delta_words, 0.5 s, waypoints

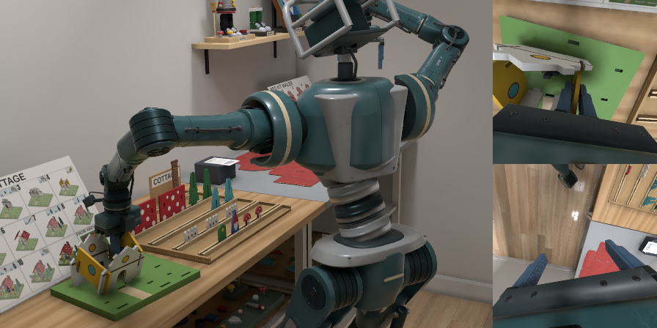R 345 252 2075, 0 100 1, -100 0 7, 110. L -335 640 1541, -3 100 3, 62 0 78, 14. Base. Camera 1510, -1 26 97, 100 3 0

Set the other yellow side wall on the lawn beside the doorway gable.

R left 1 tipaway 0 L right 10 up 50 away 30 tipaway 0 open 34 B500500500
